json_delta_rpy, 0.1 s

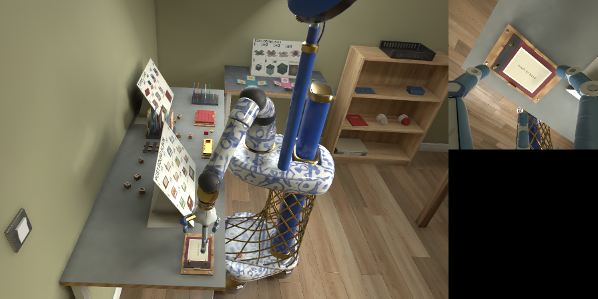R 219 536 102, 6 10 -99, 32 -94 -8, 110, tips 0 -65 147, 55 32 147, -53 31 147. Base. Camera 67 1292 1060, 10 -80 -59, -98 -17 7

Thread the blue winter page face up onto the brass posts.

{"arm": {"position": {"x": 2.8, "y": -22.0, "z": 9.8}, "rotation": {"roll": 1.5, "pitch": -0.6, "yaw": 2.9}, "grip": 0.66, "thumb": {"thumb_x": 0.0, "thumb_y": 3.6, "thumb_z": 0.0}, "index": {"index_x": -3.1, "index_y": -0.9, "index_z": 0.0}, "middle": {"middle_x": 3.4, "middle_y": -2.0, "middle_z": 0.0}}}
